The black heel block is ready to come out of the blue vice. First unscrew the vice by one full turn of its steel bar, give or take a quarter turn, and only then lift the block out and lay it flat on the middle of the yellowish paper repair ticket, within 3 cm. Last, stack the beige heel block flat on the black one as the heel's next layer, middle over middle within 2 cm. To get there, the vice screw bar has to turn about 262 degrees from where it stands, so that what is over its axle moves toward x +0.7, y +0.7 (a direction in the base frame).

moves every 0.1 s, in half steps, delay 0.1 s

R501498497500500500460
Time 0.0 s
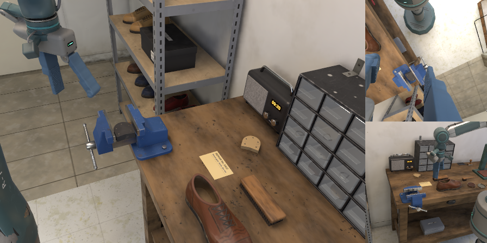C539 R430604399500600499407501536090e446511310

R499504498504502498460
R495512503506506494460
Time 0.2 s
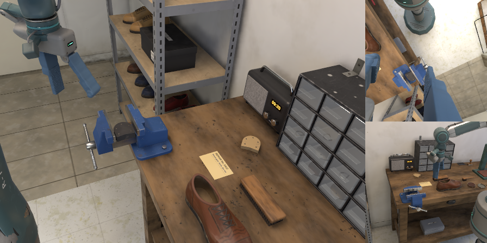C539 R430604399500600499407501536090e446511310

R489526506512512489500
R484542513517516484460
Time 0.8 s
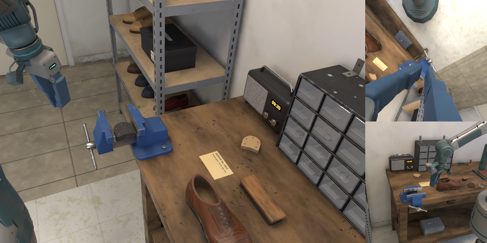C539 R425617403519597515416508553002e441512312

R479558516525522480500
R481556515525522480500
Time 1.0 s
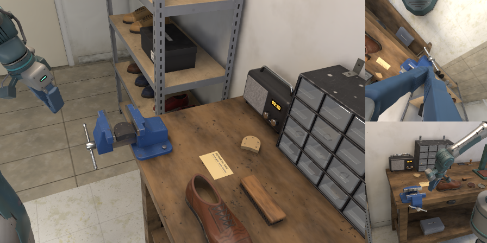C539 R423624405528594521421510560000e437513315

R481554515525522478500
R481556515523524479500
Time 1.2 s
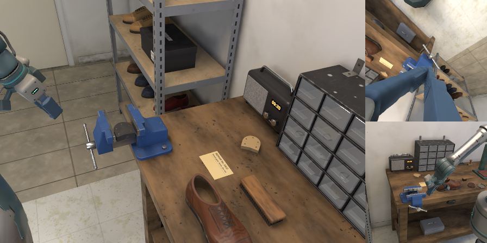C539 R421630407537589527427510567000e433516320

R480556513524524481500
R480556513525522480500
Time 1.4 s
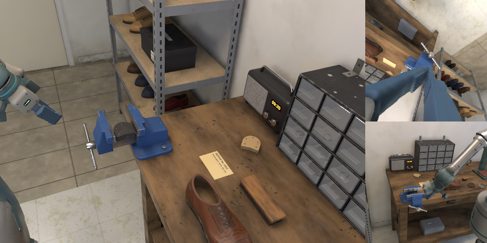C539 R418638410549582531436510576000e423522328

R480554513525522478500
R480554513525522478500
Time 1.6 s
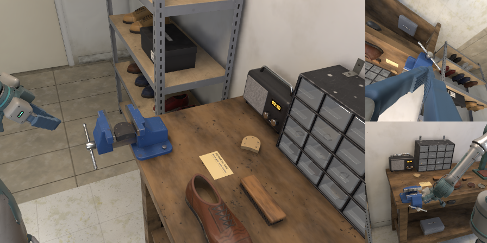C539 R416642411555576533441508580000e420525331

R482554512523522479500
R483552511523522479500
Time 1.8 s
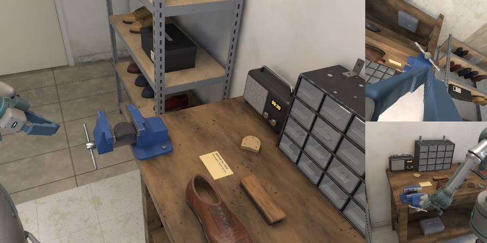C539 R414648413564569534448506585000e412532336

R487542509520518483500
R489530506514512488500
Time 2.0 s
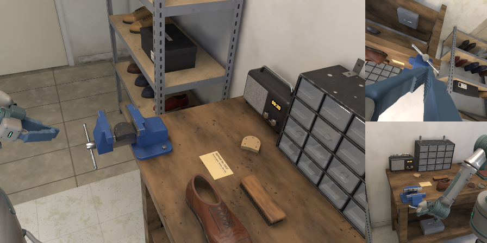C539 R412654414572561534455503590000e405541342

R494514501508506494500
R499504498
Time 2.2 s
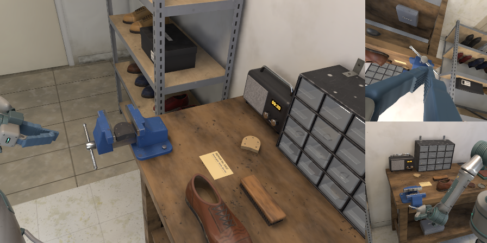C539 R411657415576556534459500591000e400548345

R501498497502500499500
hold
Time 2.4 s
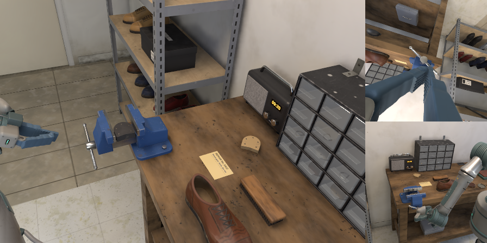C539 R411657415576556534459500591000e400548345

R501498497
R512498505502500499500
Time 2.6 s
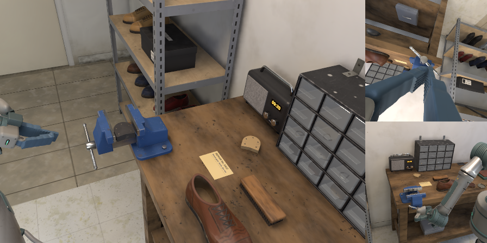C539 R411657415576555534459500591000e400548345

R528496515503500496500
R552496525502502492500
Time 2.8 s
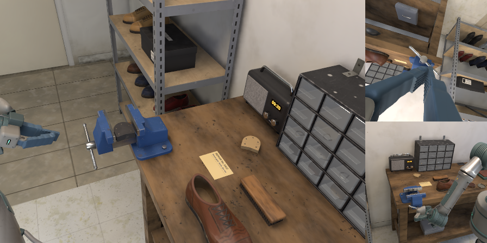C539 R412657416576555534459499591000e400548346

R569496536505502488500
R575500539505500488500
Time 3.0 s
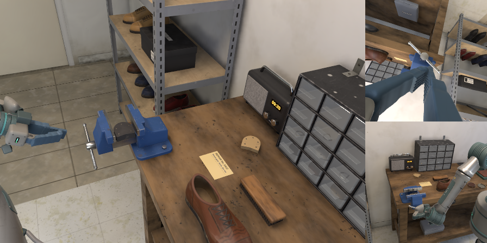C539 R418657419578552534460500592000e402549348

R569502536502500492500
R549510537503500496500
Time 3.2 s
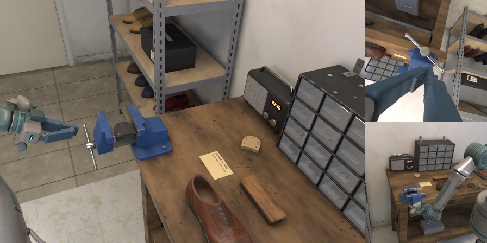C539 R428657425581548535460501592000e406551353

R526520545
R506538545
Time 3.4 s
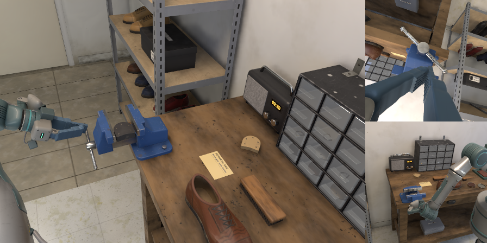C539 R431659428581547535461500592000e407552354

R492552540
R488566529
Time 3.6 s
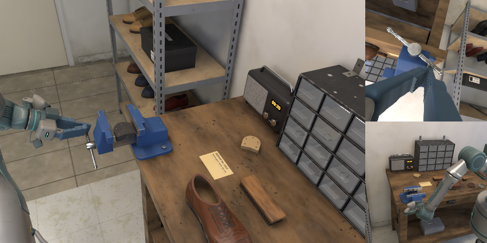C539 R431663433581547534461500592000e408557358

R491574514
R498574492
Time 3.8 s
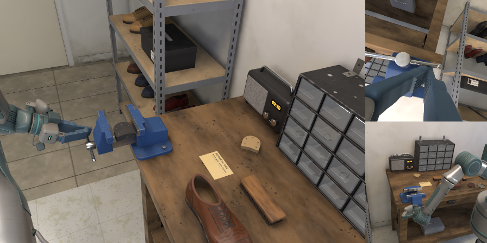C539 R430670436581547534461500592000e406564361

R507572474
R517560455
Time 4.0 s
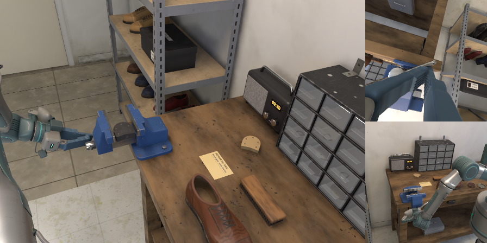C539 R429678435581547535461500592000e405570363

R527546440
R536530431
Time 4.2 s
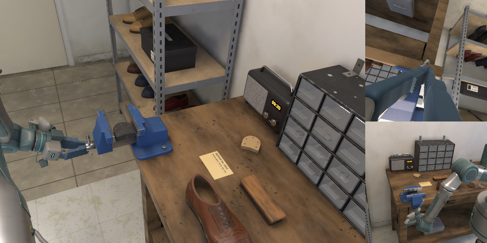C539 R430684430581547536460500592000e404573364

R538512423
R539488420
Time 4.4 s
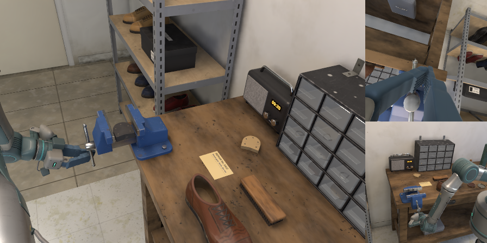C539 R433686424581547536459500591000e403572363

R538464427
R530446441
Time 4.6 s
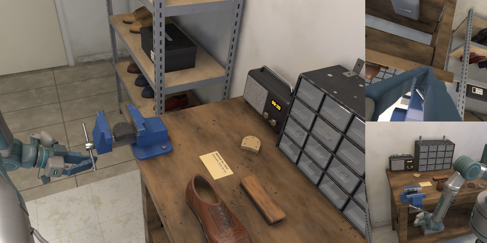C539 R436685416581547536460500591000e403568361

R520432457
R510422476
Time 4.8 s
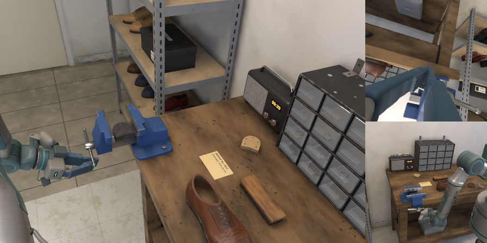C539 R439679411580547536459499591000e405562359

R501418493
R492420515
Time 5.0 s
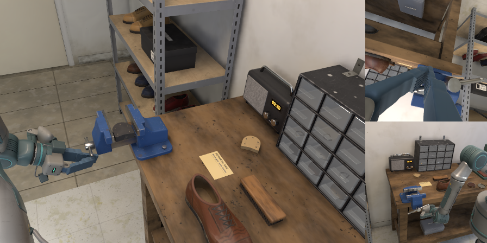C539 R440672409580547536460500591000e406555355

R485428535
R478444552
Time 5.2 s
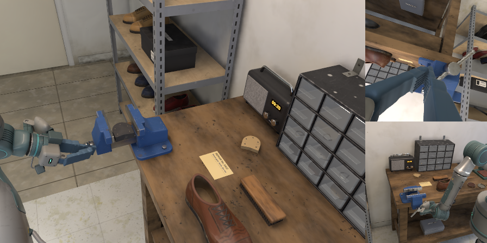C539 R439664412581547535460500592000e408550352

R472460562
R472478562
